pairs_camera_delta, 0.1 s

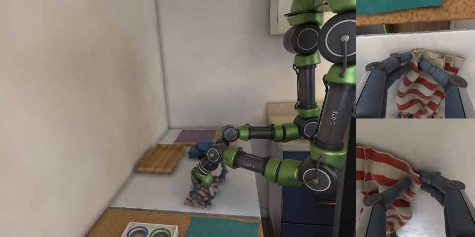R 187 290 1211, 8 96 27, 99 -10 7, 14, tips 0 -16 145, 12 14 147, -12 15 147. L 105 346 1039, 9 96 28, -93 -2 37, 13, tips 0 16 145, 12 -14 147, -12 -14 147. Base. Camera 644, -9 -96 -27

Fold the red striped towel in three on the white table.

R: position x=-4 y=+2 z=+0 rotation rx=+0.0 ry=+0.1 rz=-0.3 grip=-9 thumb thumb_x=+0 thumb_y=+4 thumb_z=+1 index index_x=+0 index_y=-6 index_z=+0 middle middle_x=+0 middle_y=-5 middle_z=+0 | L: position x=-3 y=+2 z=+2 rotation rx=-0.2 ry=+0.1 rz=-0.3 grip=-8 thumb thumb_x=+0 thumb_y=-3 thumb_z=+1 index index_x=+0 index_y=+6 index_z=+0 middle middle_x=+0 middle_y=+5 middle_z=+0 | base forward=+0 left=+0 turn_left=+0.0
